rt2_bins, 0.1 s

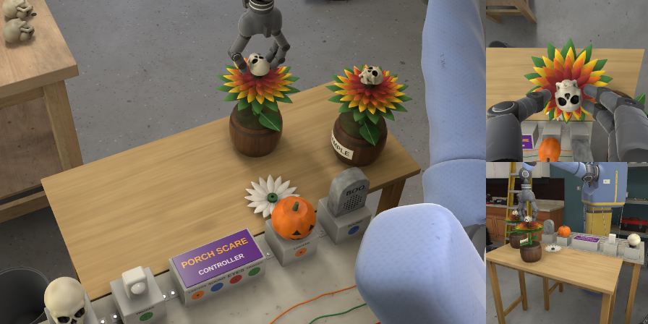R 743 -800 299, 1 0 -100, -59 -81 0, 57, tips 0 -40 177, 15 39 178, -15 39 178. Base. Camera 99 415 1499, 32 -57 -76, -86 -51 2

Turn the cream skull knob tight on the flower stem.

0 128 128 128 128 128 128 174 128 129 128 128 126 128 128 127 128 128 128 128
